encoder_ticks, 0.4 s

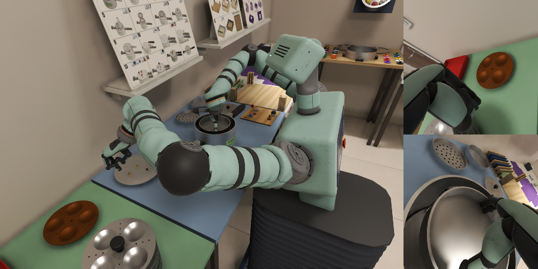R joints 124 42 -97 111 -126 121 -66, 459 -82 113, -4 7 -100, 41 -91 -9, 81, tips 2 -11 99, 18 110 89, 3 108 94. L joints 143 90 -122 109 -131 99 -118, 534 391 217, 0 0 -100, -64 -77 0, 0, tips 18 -37 68, 15 -40 104, 5 -37 63. Torso joints 165. Base. Camera 29 708 685, 44 -70 -56, -86 -50 -5
3457,2527,945,3311,618,3424,1295,81,2,-11,99,18,110,89,3,108,94,3672,3068,662,3285,552,3170,701,0,18,-37,68,15,-40,104,5,-37,63,165,0,0,2048

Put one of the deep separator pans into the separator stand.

3372,2493,914,3316,563,3368,1376,81,14,-51,61,18,121,80,3,133,69,3672,3068,662,3286,552,3171,701,0,18,-37,68,14,-40,104,5,-37,63,165,0,0,2048
